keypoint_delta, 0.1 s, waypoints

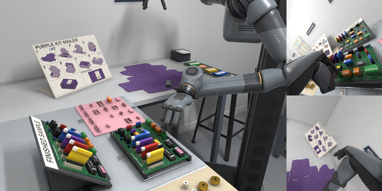R 64 104 1462, 0 100 0, -96 0 28, 96, tips 17 -13 122, 29 106 123, 6 107 125, -18 107 121. L 76 434 697, -22 91 -34, 46 41 79, 0, tips 23 -44 81, 24 -48 124, 6 -44 75, -13 -40 67. Base. Camera 1342, 0 41 91, 100 0 0

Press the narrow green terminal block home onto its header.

R500500500 L499492499500500500500500500t500500500i500506497m500500500r500500500 B500500500
